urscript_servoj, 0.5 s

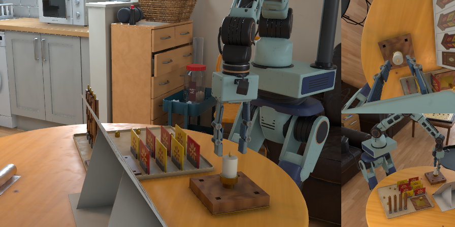R joints -30 46 -4 85 3 49 -43, 535 267 143, 1 0 -100, 93 -37 0, 54. Torso joints 382. Base. Camera 1332 952 535, -63 -72 -29, -76 65 2
servoj([-0.5298, 0.7980, -0.0637, 1.4810, 0.0584, 0.8589, -0.7464])
rq_move(156)
set_torso([0.382])
set_base([0.000, 0.000, 0.0000])

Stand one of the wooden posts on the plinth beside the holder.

servoj([-0.4283, 0.6722, -0.0928, 1.5255, 0.0701, 0.9419, -0.8791])
rq_move(189)
set_torso([0.381])
